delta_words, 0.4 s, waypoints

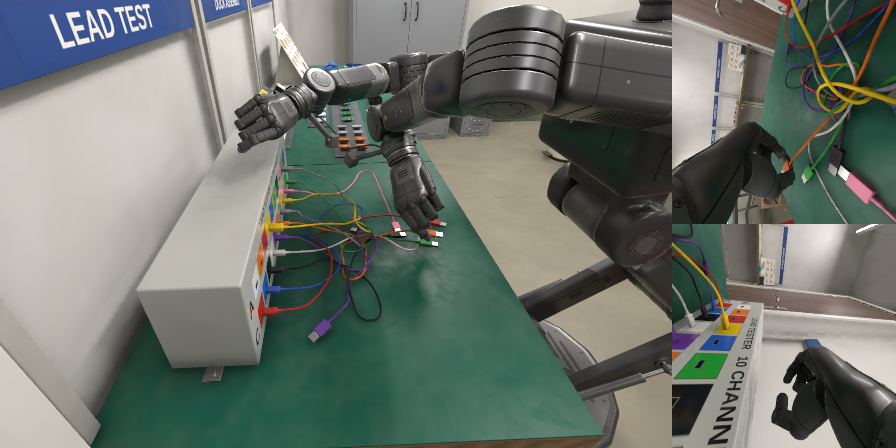R -179 237 578, -83 42 -37, 21 -37 -90, 6, tips 17 31 106, 18 62 108, 6 43 74, -10 40 66, -21 39 59. L 166 387 541, 54 83 -14, 24 0 97, 2, tips 15 -35 124, 17 -59 125, 6 -45 63, -10 -43 56, -22 -42 51. Base. Camera 431, -1 56 83, 100 2 0

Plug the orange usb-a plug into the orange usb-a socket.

R right 0 tipaway 0 close 1t500499500i500500500m500500500r500500500l500500500 L left 6 up 5 near 25 tipnear 1 cw 14 tipright 1 close 2t504473488i504527487m500500500r500500500l500500500 B500500500
